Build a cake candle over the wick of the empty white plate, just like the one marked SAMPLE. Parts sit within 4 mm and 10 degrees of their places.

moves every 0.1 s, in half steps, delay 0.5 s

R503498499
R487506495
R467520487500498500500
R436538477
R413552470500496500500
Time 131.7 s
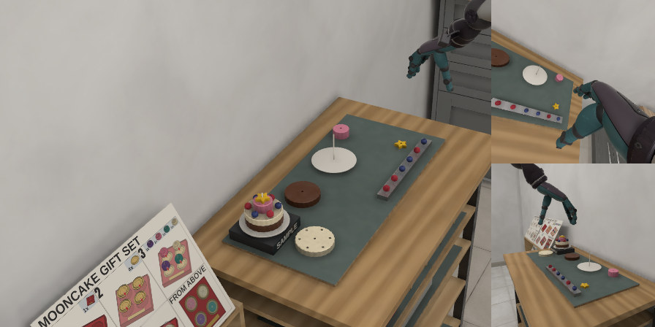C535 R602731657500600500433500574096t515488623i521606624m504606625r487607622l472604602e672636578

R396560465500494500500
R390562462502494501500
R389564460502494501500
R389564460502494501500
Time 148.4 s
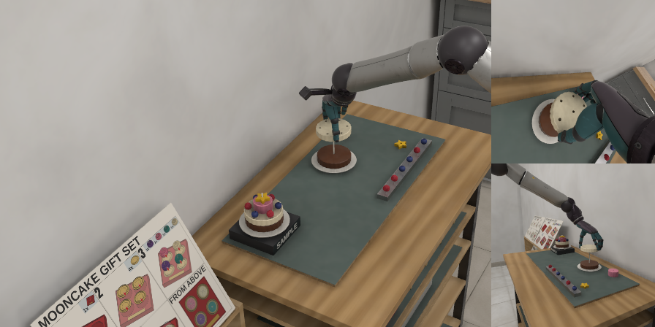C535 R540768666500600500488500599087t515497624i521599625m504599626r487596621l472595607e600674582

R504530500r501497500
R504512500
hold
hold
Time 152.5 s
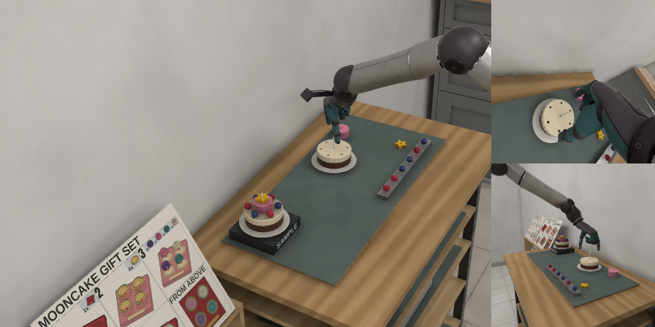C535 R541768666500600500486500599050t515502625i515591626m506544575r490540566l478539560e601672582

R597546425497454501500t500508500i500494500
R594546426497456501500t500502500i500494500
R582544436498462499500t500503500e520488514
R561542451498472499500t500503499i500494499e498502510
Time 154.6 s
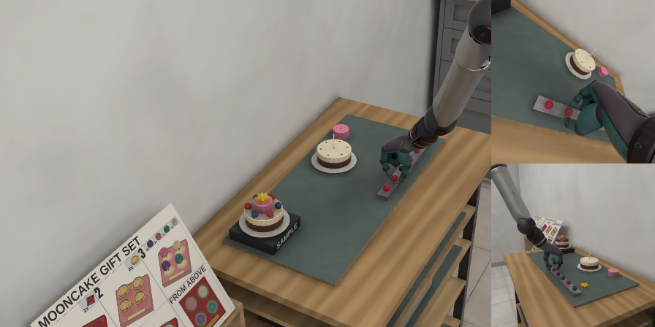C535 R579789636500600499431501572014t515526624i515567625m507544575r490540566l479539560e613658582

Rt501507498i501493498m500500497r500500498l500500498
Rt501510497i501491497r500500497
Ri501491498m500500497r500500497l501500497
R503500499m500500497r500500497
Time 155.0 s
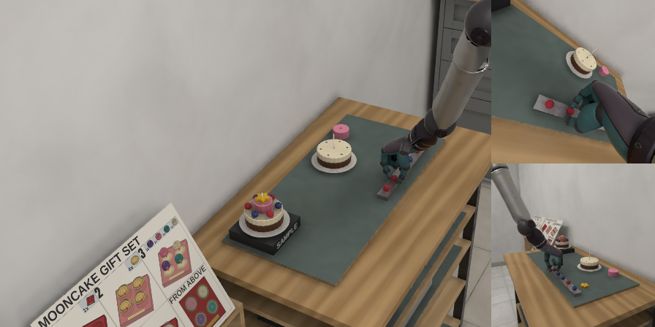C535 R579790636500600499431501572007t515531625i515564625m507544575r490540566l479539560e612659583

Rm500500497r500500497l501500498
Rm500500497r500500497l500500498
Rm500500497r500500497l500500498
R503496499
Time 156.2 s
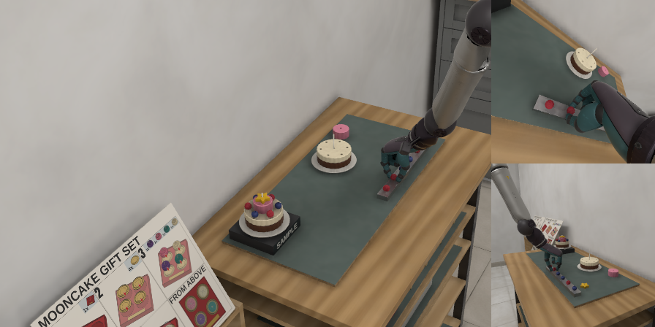C535 R579789636500600499431501572003t515535624i515562625m507544566r490540558l479540553e613658582

R403454569499492502500
R399456574501492503500
R399456574501492503500
R398458571502492501500e520552590
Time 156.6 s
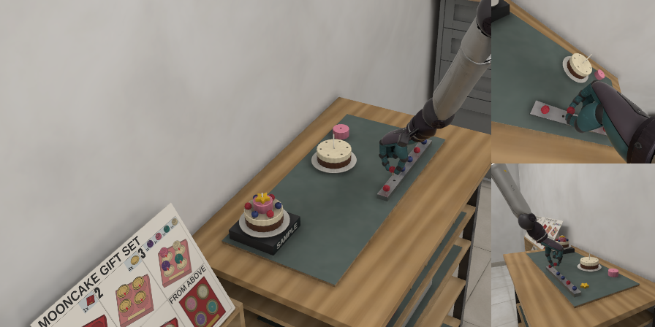C535 R576783637500600499430501572004t515535624i515562625m507545563r490541557l478541551e619654583

R398460571500492500500e509562585
R400462572499494502500e496572576
R415484561501494503500e481574559
R439520545e470572542
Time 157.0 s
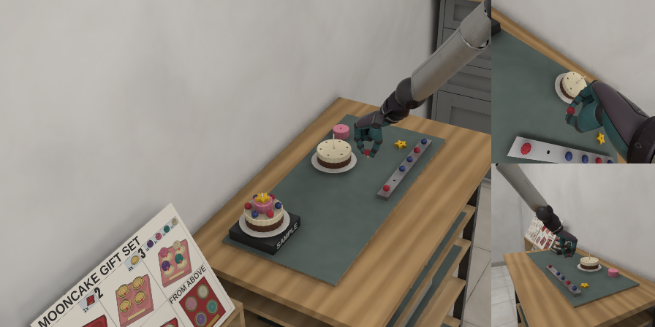C535 R560775648500600499427501569004t515535624i515562625m507545563r490542556l478542551e626655596

R464548525501496503500e468560526
R485558511e471546514
R495546502e480530507
R503526499e488516504
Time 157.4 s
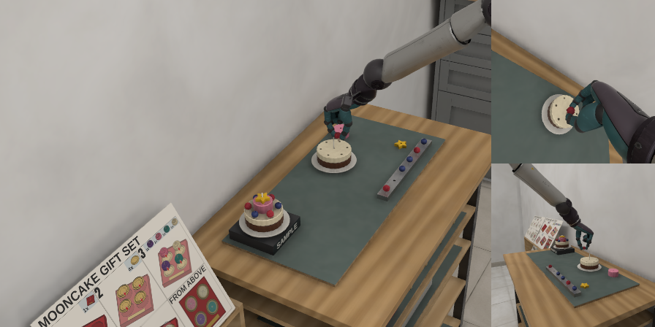C535 R542768661501600499424501565004t515535624i515562625m507545563r490542556l478542551e628665611

Re495506502
hold
R503500499
hold
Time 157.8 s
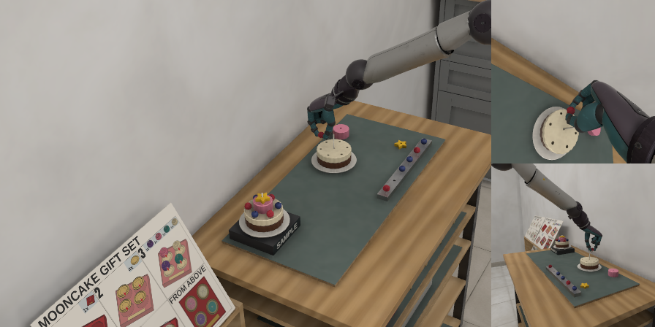C535 R533774667500600500423500563004t515535624i515562625m507545563r490542556l478542551e624676617

hold
hold
R500500500
R496504499501500498500
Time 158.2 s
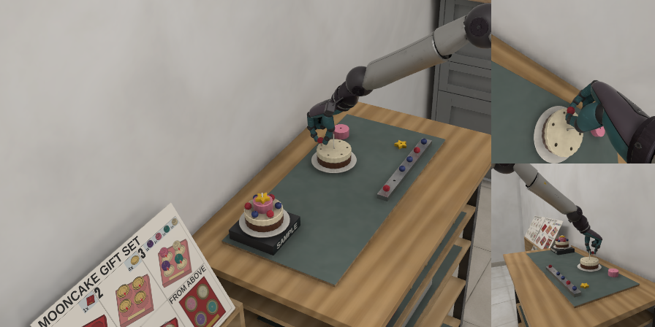C535 R533777667499600500423500563004t515535624i515562625m507545563r490542556l478542551e623677617

R496508499
R498510499
R502510501
R504510500
R503510499
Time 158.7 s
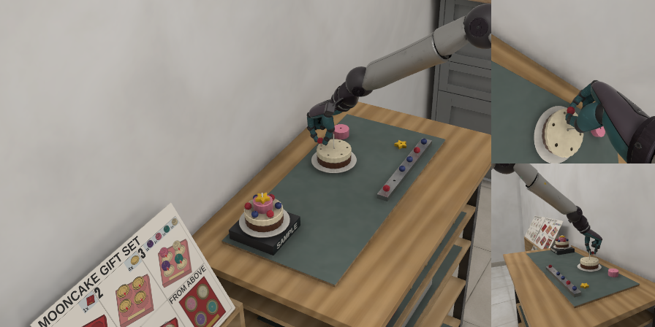C535 R533778667499600500423500563004t515535624i515562625m507545563r490542556l478542551e622678617

R503510497
hold
R503502499
hold
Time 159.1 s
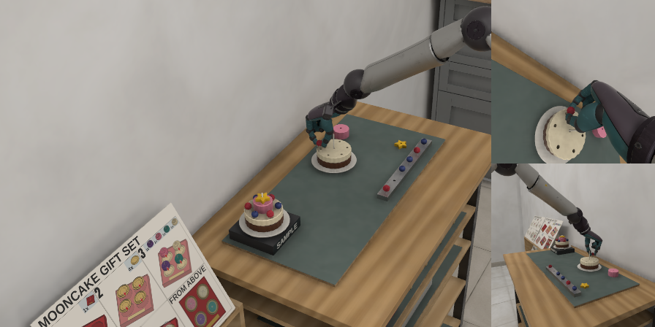C535 R532780667500600500423500563004t515535624i515562625m507545563r490542556l478542551e621679617

hold
Rt501505499i501495499r500501500
R503496499t500501500i500499500r500501500
R503494499t500499500i500501500r500499500
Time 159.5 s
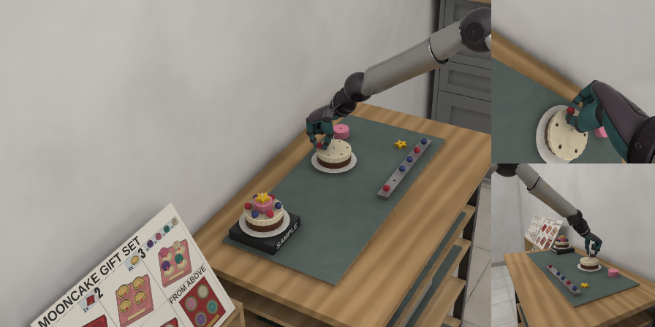C535 R532782667500600500422500563004t515535624i515562625m507545563r490542556l478542551e620680617

R503490499t500497500i500503500r500499500
R503484499t500496500i500504500
R502476501
R502454501t500496500i500501500m500499504r500500503l500500502
R504430500t500496500m500498507r500499504l500499503
R517414494m499498507l501498506
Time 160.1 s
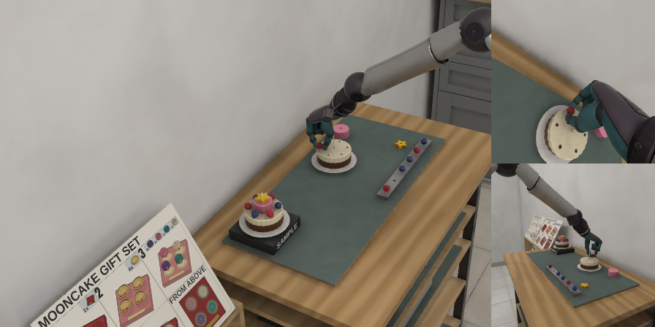C535 R532781667500600500423500563005t515534624i515563626m507545563r490542556l478542551e620680617

R536416484i499500500m499498504r500499506l500499503
R566452475500498500500m500499503
R590494465500496500500m500500502r500500504l500500502
R606530461500494500500m500500502r500500502
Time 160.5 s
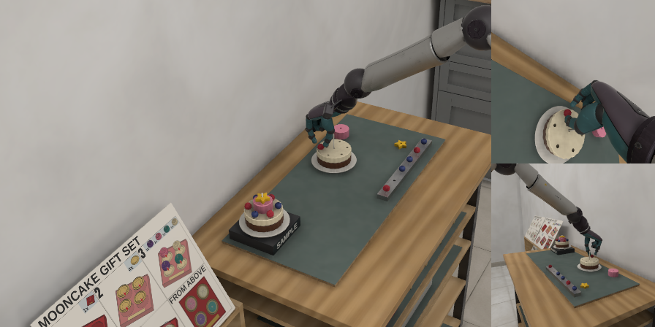C535 R532778667500600500423500563011t515530624i515567626m507545564r490542557l478541551e622678617

R610542458m500501502
R610542456500494500500r500500501l500500502
R610542456
R610542456498494499500m500501501
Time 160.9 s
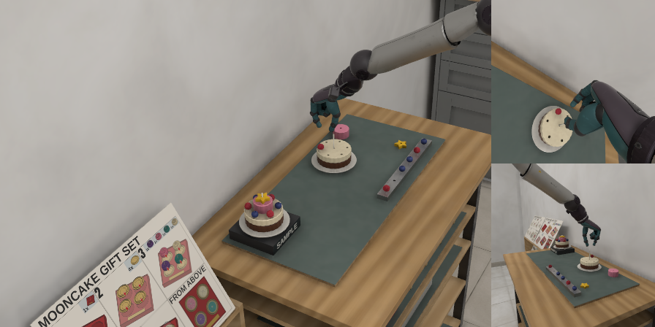C535 R537764665500600500422500563012t515527624i515567626m506542571r490540563l478540556e628668614

R610544456
R608542457498494499500l501499501
R601542458
R579540469500496500500e495496491
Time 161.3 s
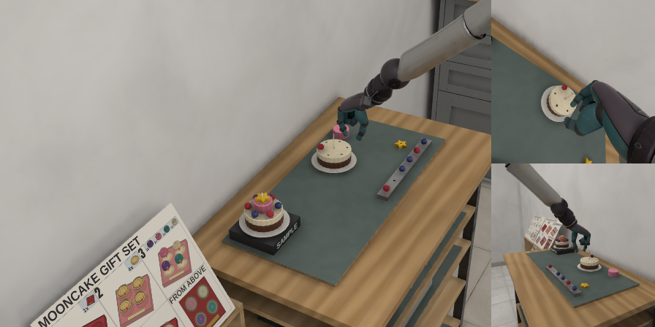C535 R555770658500600501420499561013t515527624i515567626m507543573r490540566l478540558e636659610

R554538478e483506495
R528524490e485508500
R511512494e493504501
Re499502502
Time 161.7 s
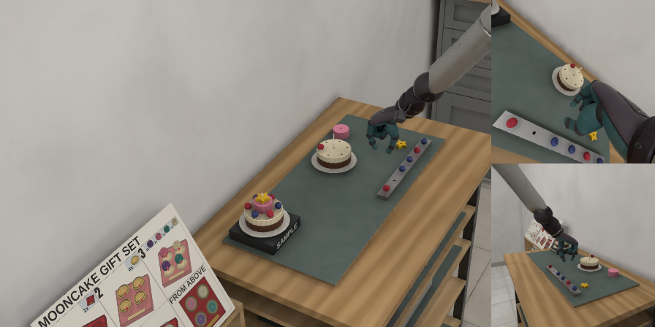C535 R574778651500600500419500558013t515527624i515567626m507543574r490540566l478539559e640654606

hold
hold
hold
hold
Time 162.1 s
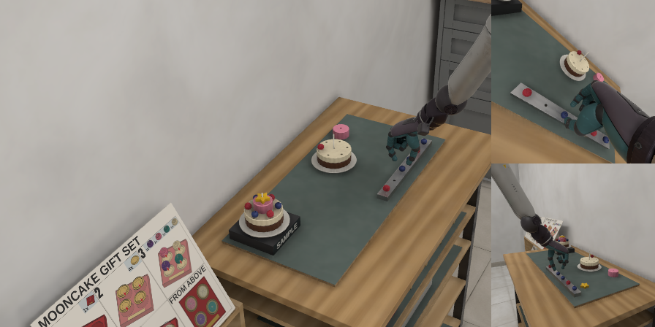C535 R585785646500600501418499557013t515527624i515567626m507544574r490540566l479539560e638654605

hold
R501500498
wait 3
R503506499
R502516501
R502524501497498501500
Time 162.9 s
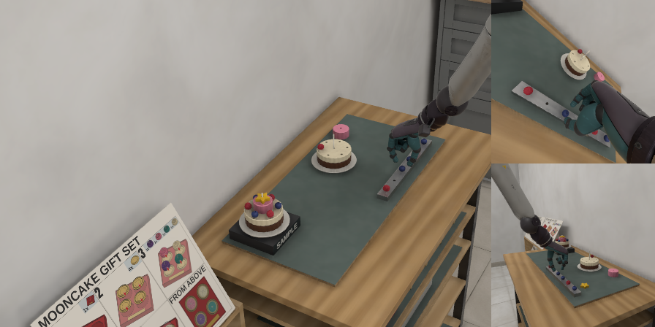C535 R586785646500600500418500557013t515527624i515567626m507544574r490540566l479539560e638655605

R502526501
R503520499
R503512499t501504501i501494500
hold
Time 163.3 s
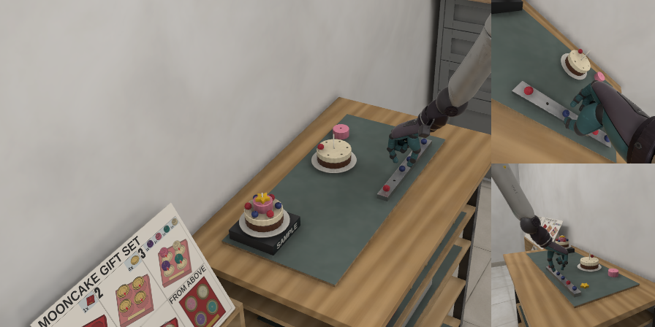C535 R586786646500600500418500557013t515527624i515567626m507544574r490540566l479539560e637655605

R502502501t500504500i501494500
Rt500503499i500496499
R503502499t500507498i501492498m500500498r500500498l500501498
Rt501509498i502490497m500500497r500500497l501500497
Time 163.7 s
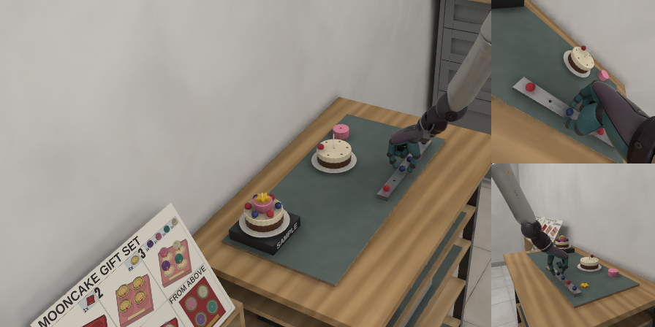C535 R586790646500600499417500556013t515527624i515567626m507544574r490540566l479539560e636658608

Rm500500497l501500497
Ri501491497m500500497r500500497l501500497
Rt500507498m500500497r500500497
Rm500500497r500500497l500500498
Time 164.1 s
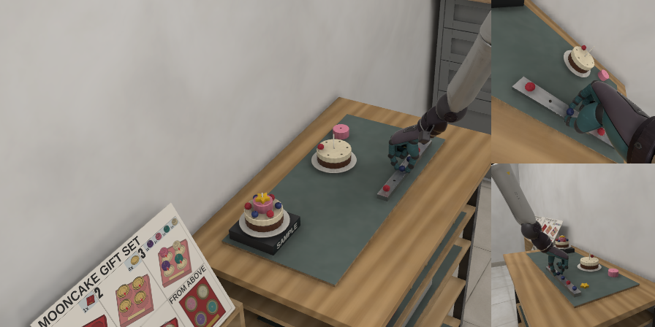C535 R585790646499600499417500556006t515532624i515561625m507544574r490540566l479539559e636658608

Rm500500497r500500497l500500498
R503498499
R503494499t501507498m500500497r500501497l500501498
R503488499
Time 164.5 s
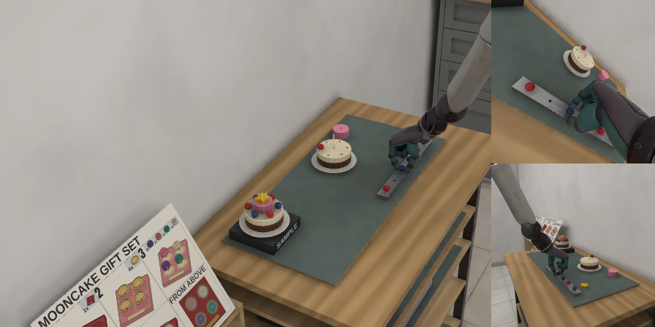C535 R585790646499600499417500556004t515533624i516561625m507544570r490540562l479539556e636658608

R503480499m500500497l500501498
R503472499m500501498r499501499
R497464501
R479454504500494500500
R457446511500484500500m500500499r500501499l500501499
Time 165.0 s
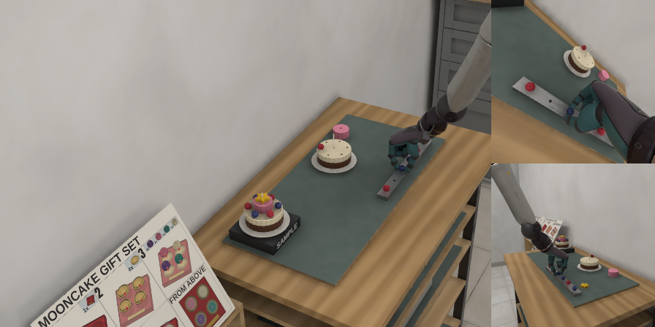C535 R585790646500600499417500556004t515533624i515561625m507544566r491540558l479540553e636658608

R428454519501472498500
R407466527501464498500
R392476532502460501500
R387480535501460503500
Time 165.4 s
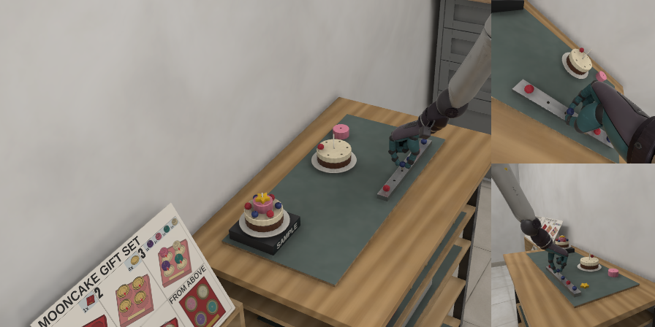C535 R585786646500600499417500556005t515533624i516560625m507545563r490541557l479541552e639656607

R386484532501460503500
R387488530499460502500
R389492529499460502500
R395496525499462502500e443626540
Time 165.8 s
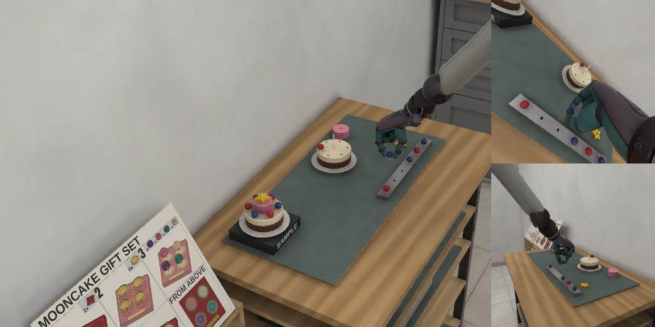C535 R575779648501600500410501544005t515533624i516560625m507545563r490542556l478542551e652659617

R416504520501468503500
R443512514502478501500
R471510508502488501500
hold
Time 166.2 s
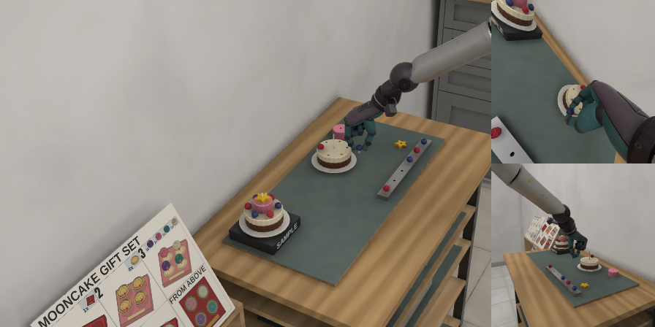C535 R555776655501600500402501521005t515532624i516560625m507545563r490542556l478542551e658682634

R498500499
hold
hold
hold
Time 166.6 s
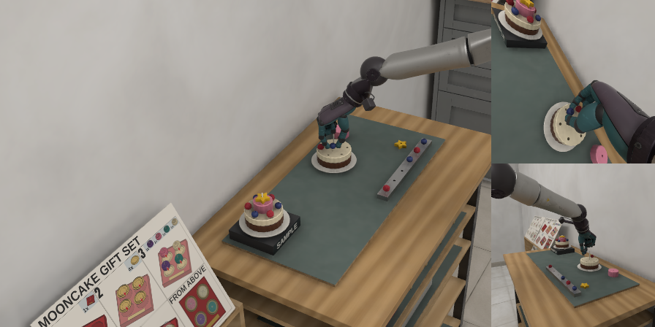C535 R539777659501600500400501501005t515532624i516560625m507545563r490542556l478542551e649700640

hold
R501500498499500502500
R497502497
R497506497
R499508497
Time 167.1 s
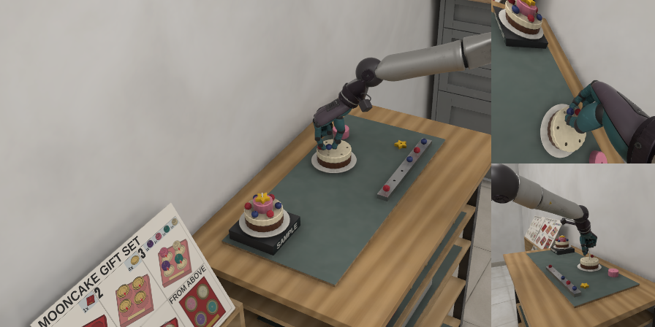C535 R537778659501600500400501499005t515532624i516560625m507545563r490542556l478542551e647702640

R503512499
R503512499
R503512499
R501510498
hold
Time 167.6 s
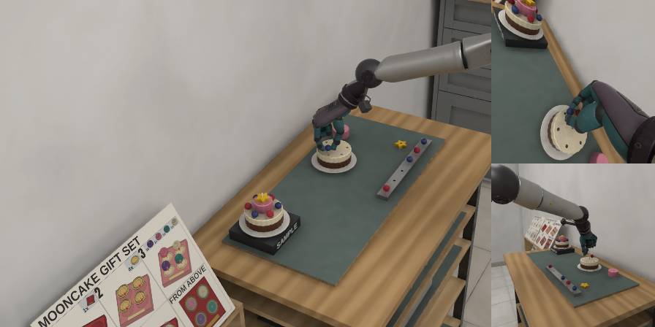C535 R537778659500600500400500499005t515532624i516560625m507545563r490542556l478542551e647703640

R500502500
hold
hold
hold
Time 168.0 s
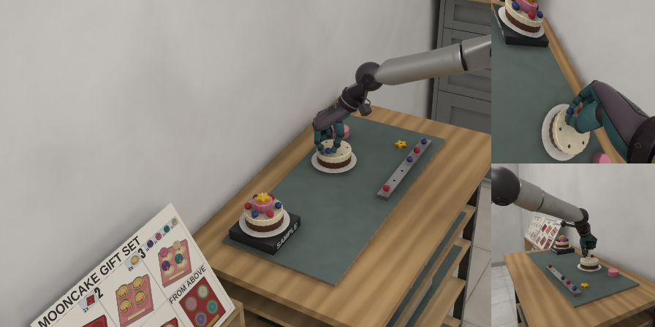C535 R537781659500600500400500499005t515532624i516560625m507545563r490542556l478542551e646704640

Rt500506498i501493498r500501500
R503496499t500502499i500498499
R503492499t500499500i500501500r500499500
R503490499t500497500i500503500r500499500
R501484498500498500500t500496500i500505500
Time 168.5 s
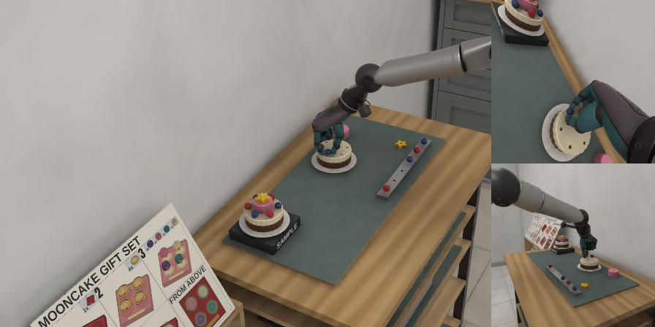C535 R537782659500600500400500499005t515532624i516560625m507545563r490542556l478542551e646704640

R504480495500500500500
R515468484500506500500t500497500m500499504r500499502l500500502
R532462468500516500500m500498507r500499506l500499503
R554472446500526500500i499501500m499499509r500499505l501498506
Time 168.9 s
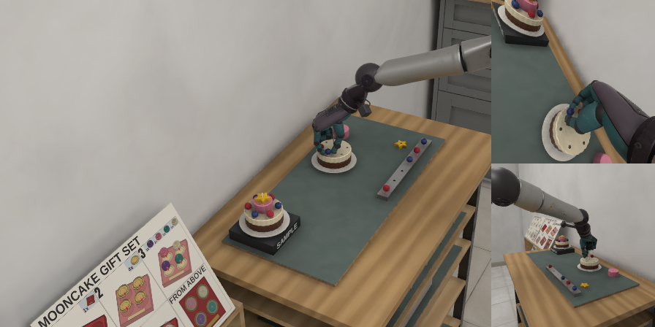C535 R537781659500600500400500499007t515531624i515562625m507545563r490542556l478542551e646704640

R572492432500534500500l500499504e531378461
R583512421500540500500i500501500m499501504r500500502l500500502e507358434
R584520419500540500500m500500502r500500502l500500502
R574520428498536499500m500500502
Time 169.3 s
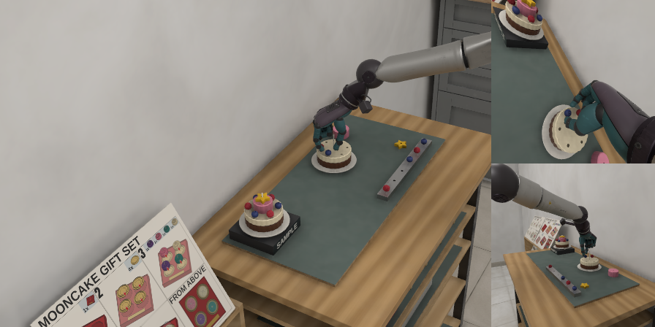C535 R538777658500600500400500501012t515527624i515566625m507544565r490541557l478541552e647702640

R561516440498530499500r500500502
R552514452498526499500r500500502l500500502
R549512453498524499500r500500502
R553514452500526500500e400454357
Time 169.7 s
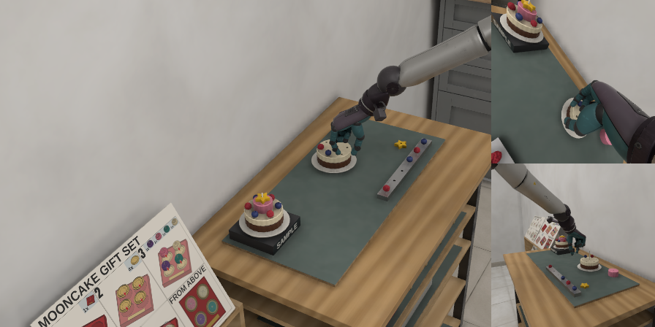C535 R550776647500600501402500521014t515527624i515568625m506543572r490540562l478540556e652681633

R559516450501528498500l501499501e413470366
R555520455503526499500r500500501e430488390
R545522464503522499500
R529520477502514501500
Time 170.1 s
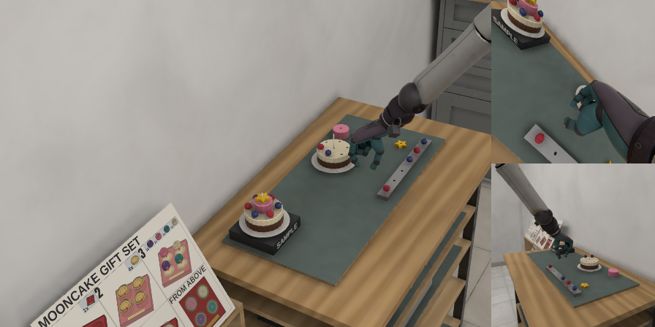C535 R560780636500600500407500538014t515527624i515568625m506543574r490540565l478540559e639659612

hold
hold
hold
hold
